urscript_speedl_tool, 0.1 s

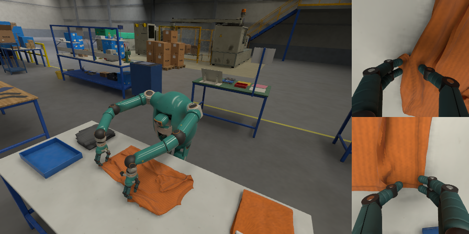R -493 875 956, -3 100 -5, -51 -6 -86, 31, tips 0 -25 145, 12 24 147, -12 24 147. L -220 871 692, -3 100 -5, 49 6 87, 32, tips 0 25 145, 12 -24 147, -12 -24 147. Base. Camera 909, 2 45 89, 100 -5 0

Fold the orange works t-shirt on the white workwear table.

speedl(in_tool([0.001, -0.001, 0.028, 0.00, 0.00, 0.00]), a=5) # right
rq_move(192) # right
set_thumb([0.000, 0.000, 0.000]) # right
set_index([0.000, 0.000, 0.000]) # right
set_middle([0.000, 0.000, 0.000]) # right
speedl(in_tool([0.004, 0.001, 0.019, 0.00, 0.00, 0.00]), a=5) # left
rq_move(191) # left
set_thumb([0.000, 0.000, 0.000]) # left
set_index([0.000, 0.000, 0.000]) # left
set_middle([0.000, 0.000, 0.000]) # left
set_base([0.000, 0.000, 0.00])
